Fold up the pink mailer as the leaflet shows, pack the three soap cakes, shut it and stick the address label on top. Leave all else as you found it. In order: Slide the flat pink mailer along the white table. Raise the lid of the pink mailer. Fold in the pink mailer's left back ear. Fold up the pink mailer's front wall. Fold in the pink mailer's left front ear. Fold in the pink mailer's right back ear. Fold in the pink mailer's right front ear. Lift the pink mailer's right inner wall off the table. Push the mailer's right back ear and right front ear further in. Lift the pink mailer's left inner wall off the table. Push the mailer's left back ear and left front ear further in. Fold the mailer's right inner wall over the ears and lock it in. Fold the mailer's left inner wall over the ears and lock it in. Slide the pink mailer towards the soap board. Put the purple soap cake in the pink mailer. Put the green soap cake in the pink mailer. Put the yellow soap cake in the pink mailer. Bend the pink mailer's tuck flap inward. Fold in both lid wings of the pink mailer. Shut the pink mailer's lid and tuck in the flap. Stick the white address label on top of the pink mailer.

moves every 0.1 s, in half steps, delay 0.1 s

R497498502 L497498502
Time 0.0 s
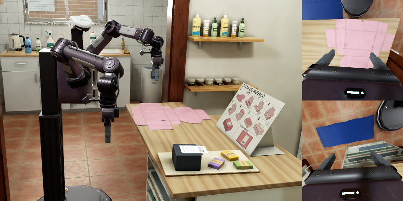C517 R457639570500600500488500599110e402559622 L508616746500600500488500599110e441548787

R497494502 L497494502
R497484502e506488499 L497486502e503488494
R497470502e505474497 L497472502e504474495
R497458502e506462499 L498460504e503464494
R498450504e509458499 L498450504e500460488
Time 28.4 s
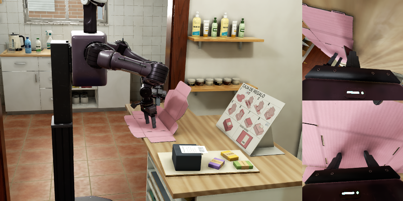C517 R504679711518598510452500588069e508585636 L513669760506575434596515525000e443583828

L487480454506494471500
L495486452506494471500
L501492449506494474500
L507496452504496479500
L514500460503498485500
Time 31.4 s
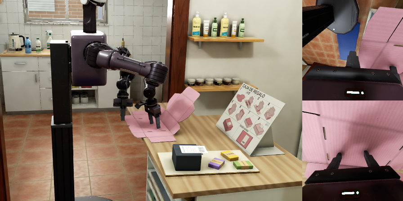C517 R511679710519598510452500588069e507585635 L462677723502594465597507524000e453593819

hold
hold
hold
L501498502
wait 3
L505506501
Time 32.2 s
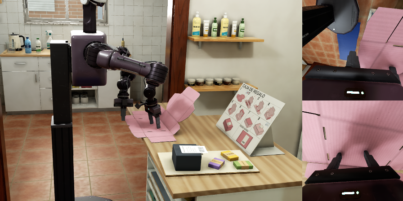C517 R511679710518598510452500588069e507585635 L463677723502594465597507524000e452593819

L510512501
L510510501
L511504503
L514502504
L514500504
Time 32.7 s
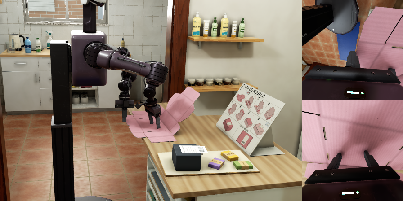C517 R511679710518598510452500588069e507585635 L465679723502594465597507523000e452593819

L516500504
L518500503
L518496503
R497528499498498501500 L518492503501498495500
L517486502502498492500
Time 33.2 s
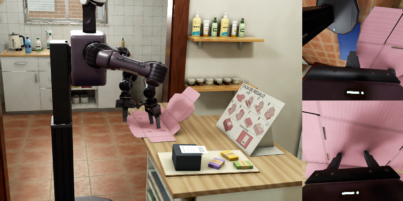C517 R511679710519598510452500588069e507585635 L465679724500594465597508523000e453593819

L520478502501496490500
L524470502500496488500
L527466503502498487500
L533464504501498490500
L535466505500498493500
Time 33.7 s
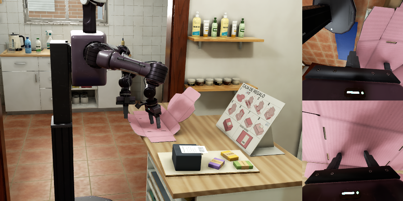C517 R511679710519598510452500588069e507585635 L467672725506594467597502524000e453589820

L540470505502496487500
L541476507503496482500
L538484506503496482500e504486502
L535492505503496482500
L538500506504494479500
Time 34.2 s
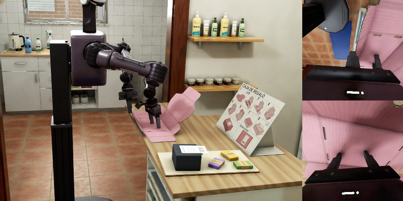C517 R511679710519598510452500588069e507585635 L474665726516594469596492526000e454585820

L542506508504494479500
L540510509504496479500
L537512511505496481500
L534516511504496484500
L537520511504496484500
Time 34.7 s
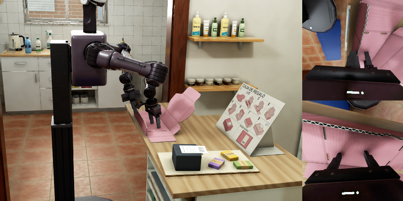C517 R511679710519598510452500588069e507585635 L483667728533590473592474528000e453588820

L534524511504496486500
L528526509
L520522507501500497500
L513518506
L505510504
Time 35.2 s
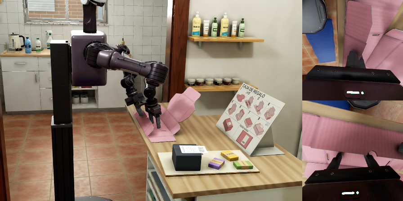C517 R511679710519598510452500588069e507585635 L490671730541588475590466529000e451590821

L498504504499498503500
L492496502498500504500
L486490504496502505500e492488509
L480486505493502504500e484482516
L478482506491500505500e476486518
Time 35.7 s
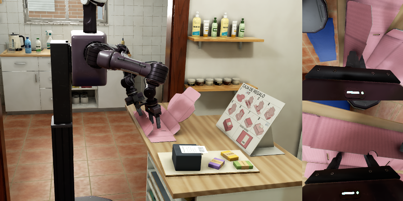C517 R511679710519598510452500588069e507585635 L488670730539588472591469529000e449588823

L476482507491502505500
L476484507490502506500
L472490512486502508500
L467496515483504507500
L453498518477506509500
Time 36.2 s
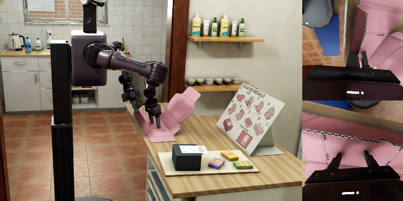C517 R511679710519598510452500588069e507585635 L482666731534587463593477530000e440585828

L446496519473508509500
L464498514482504506500
L488498503494502501500
L501500497
hold
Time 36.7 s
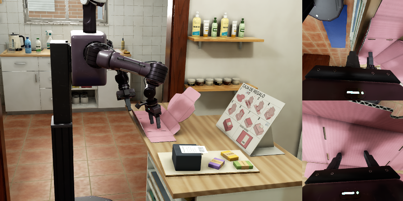C517 R511679710519598510452500588069e507585635 L472665735527581448595486529000e422582835

hold
hold
L497502499
hold
hold
hold
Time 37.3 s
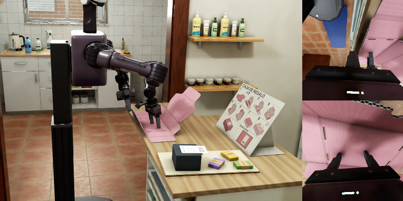C517 R511679710519598510452500588069e507585635 L472665735527581448595486528000e422583835

L495520540494500497500
L491538577487502494500
L489536578486502492500
L497524559490500494500
L511510540495500499500
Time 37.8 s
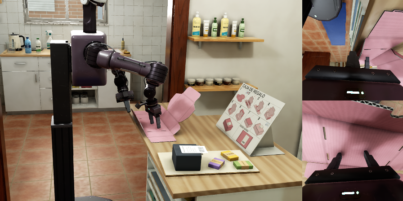C517 R511679710519598510452500588069e507585635 L470672750530575441594485529000e406578836

L527496523498502501500
L539488515499504505500
L546484508499504510500
L547484498498504513500
L548484486496504514500e564504495
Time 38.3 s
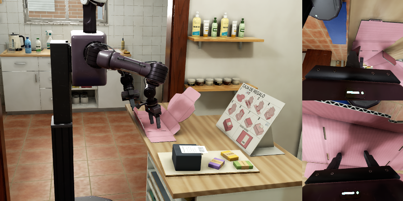C517 R511679710519598510452500588069e507585635 L480670753523575438596491526000e413579836

L544484477497504515500
L539486468497506515500
L531492461496506514500
L525496456496506514500
L515498454497504511500
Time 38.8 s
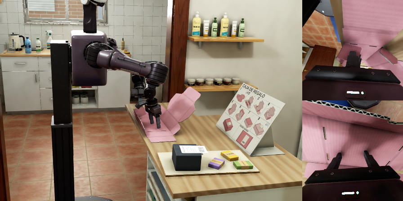C517 R511679710519598510452500588069e507585635 L490667745509575435598506521000e431581833

L507500457500502507500
L500500468
L501496481
L500484493
L501472502
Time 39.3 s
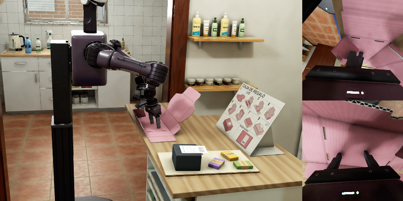C517 R511679711519598510452500588069e507585635 L491666737506575434598509520000e437583830

L503466505
L506468506503500501500
L513482499512500500500
L525500490521498497500
L535512484530498496500e568486470
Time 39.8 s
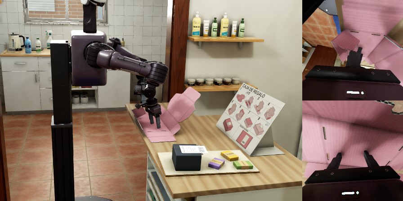C517 R511679711519598510452500588069e507585635 L494659738507580441597507521000e440580830

L538518483533498497500
L535528484531498498500
L524542489531498501500
L515556494527500503500
L509566495521500504500
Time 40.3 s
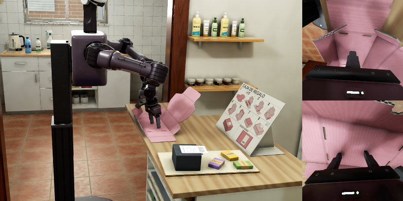C517 R511679711519598510452500588069e507585635 L502669734508594467597500523000e460579817

L503556498513500502500
L500540500507500500500
L501530502
R495524496 L501526502
R497504495497498506500 L500520500
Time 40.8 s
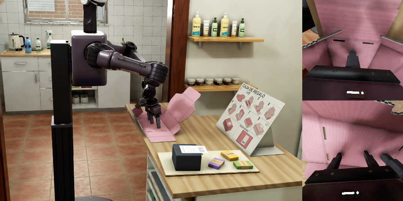C517 R511679711519598510452500588069e507585635 L502679734507596473597500523000e464584812

R498480492494500510497
R501464490496500509500
R503458485500496507475
R500456472505488509500
R502448460510480513460
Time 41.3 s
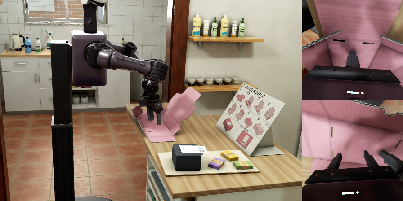C517 R511672708511599509450498587061e508582633 L502679734506596473597500523000e464584812

R503442450515476514463e467466411
R506440446519474512461e457462405
R510448446519472510500 Le502504496
R520462447518472508500
R535478448521474504500
